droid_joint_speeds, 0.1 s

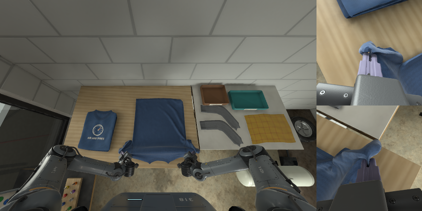R joints 31 36 -128 96 26 -88 144, 176 -276 82, 38 -48 -79, -78 -62 0, 4. L joints 31 37 -128 97 26 -87 145, 175 281 83, 38 48 -79, 79 -62 1, 3. Torso joints 786. Base. Head 0 69. Camera 216 0 1013, 36 0 -93, 0 -100 0

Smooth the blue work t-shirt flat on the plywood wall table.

[-0.19, -0.17, 0.04, -0.28, 0.04, 0.00, 0.07, 1.00, -0.15, -0.13, 0.00, -0.24, 0.04, 0.06, 0.05, 1.00, 0.000, 0.000, 0.000, 0.00, 0.00, 0.00]
